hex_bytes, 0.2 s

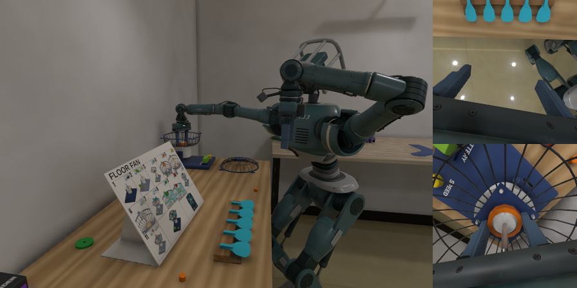R -218 364 1598, 0 100 0, -75 0 -66, 53. L 220 176 785, 0 100 0, 39 0 92, 110. Base. Camera 507, 0 23 97, 100 0 0

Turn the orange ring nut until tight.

8008008007FE7FFDAD99C800800800800800800000800800800
